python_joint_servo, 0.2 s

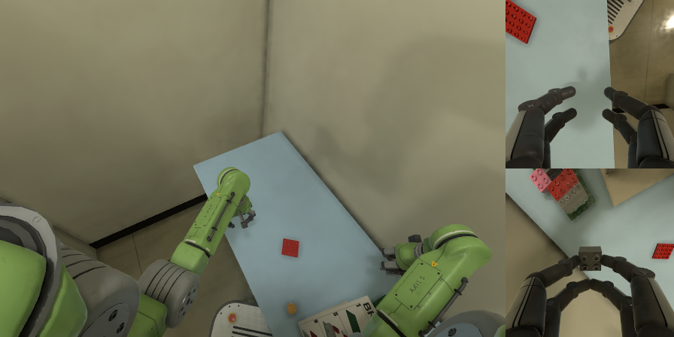R joints 37 -31 47 95 136 133 3, 343 -374 209, 12 1 -99, -4 100 0, 25, tips 19 -19 146, 18 22 146, -18 5 141, -18 -5 141. L joints -11 -29 70 45 33 -105 -16, 433 125 127, 0 0 -100, -49 87 0, 40, tips 19 28 146, 18 -28 146, -18 -27 146, -18 28 146. Torso joints 836. Base. Camera 103 12 933, 57 10 -81, 17 -99 0
right.servo_j([0.654, -0.541, 0.813, 1.657, 2.373, 2.315, 0.050])
right.gripper.move(0.025)
right.move_thumb(0.019, -0.019, 0.146)
right.move_index(0.018, 0.022, 0.146)
right.move_middle(-0.018, 0.005, 0.141)
right.move_ring(-0.018, -0.005, 0.141)
left.servo_j([-0.200, -0.502, 1.228, 0.785, 0.580, -1.830, -0.280])
left.gripper.move(0.040)
left.move_thumb(0.019, 0.028, 0.146)
left.move_index(0.018, -0.028, 0.146)
left.move_middle(-0.018, -0.027, 0.146)
left.move_ring(-0.018, 0.028, 0.146)
torso.move(0.836)
base.move(0.000, 0.000, 0.000)

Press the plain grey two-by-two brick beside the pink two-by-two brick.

right.servo_j([0.821, -0.615, 0.827, 1.658, 2.418, 2.276, -0.256])
right.gripper.move(0.010)
right.move_thumb(0.019, 0.009, 0.132)
right.move_index(0.018, -0.019, 0.124)
right.move_middle(-0.018, -0.015, 0.128)
right.move_ring(-0.018, 0.016, 0.128)
left.servo_j([-0.200, -0.501, 1.227, 0.785, 0.579, -1.829, -0.280])
left.move_index(0.018, -0.029, 0.146)
base.move(0.000, 0.000, 0.001)
